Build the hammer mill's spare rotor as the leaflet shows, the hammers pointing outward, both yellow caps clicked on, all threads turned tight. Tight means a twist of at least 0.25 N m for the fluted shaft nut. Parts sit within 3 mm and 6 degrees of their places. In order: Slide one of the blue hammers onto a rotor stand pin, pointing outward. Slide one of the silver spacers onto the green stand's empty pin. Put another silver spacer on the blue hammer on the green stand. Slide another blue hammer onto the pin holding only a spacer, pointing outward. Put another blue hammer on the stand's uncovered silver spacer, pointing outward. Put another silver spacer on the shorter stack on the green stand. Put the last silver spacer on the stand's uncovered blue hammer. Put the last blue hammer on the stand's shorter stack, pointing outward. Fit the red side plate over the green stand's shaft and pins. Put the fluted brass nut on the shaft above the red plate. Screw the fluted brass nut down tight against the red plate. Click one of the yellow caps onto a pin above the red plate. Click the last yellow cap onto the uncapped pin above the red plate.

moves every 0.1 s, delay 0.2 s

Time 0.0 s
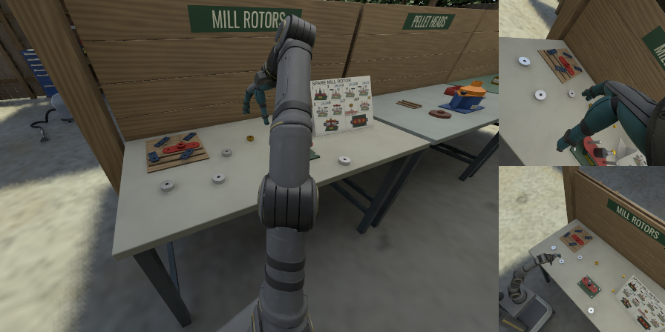C537 R504551381500600500443500582081t513490603i518589604m503590605e515556303 E465536

hold
R500498500
R500494500e500494500
R500487501e500487500
R500480501e500478499
R500473501e500476503
R500468501e502478509
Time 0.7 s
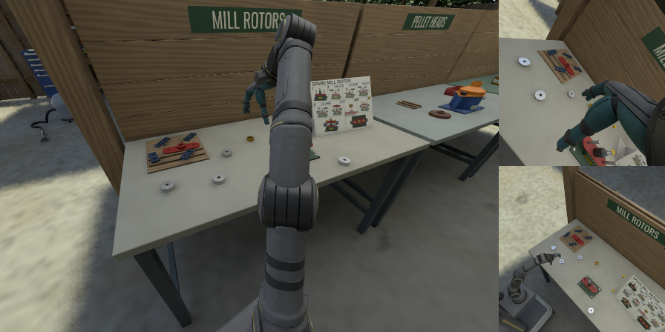C537 R504551381500600500442500582081t513490603i518589604m503590605e515556304 E465537

R500467501e502478510
R500470501e501476505
R500473500e500473501
R500474500e500474501
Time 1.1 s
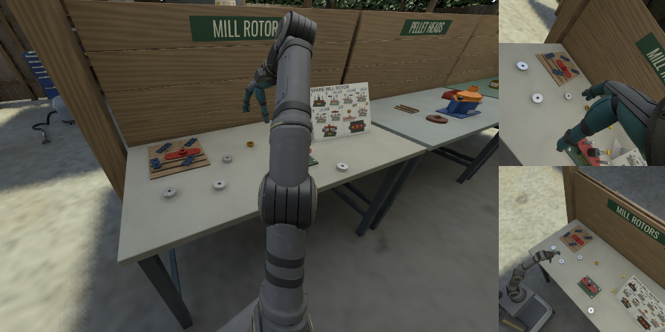C537 R504549381500600500442500582081t513490603i518589604m503590605e516557306 E465536

R500475501e500474499
R500474501e500474500
R500474501e500473500
R500473500e500473500
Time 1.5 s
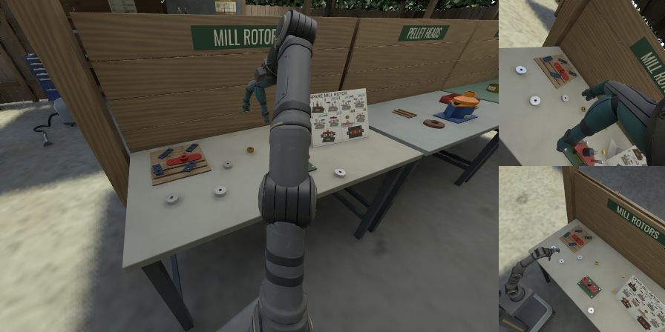C537 R504549381500600500442500582081t513490603i518589604m503590605e516557306 E465536

R500474501e500473499
R500473500e500473500
R500473501e500474500
R500473501e500474500
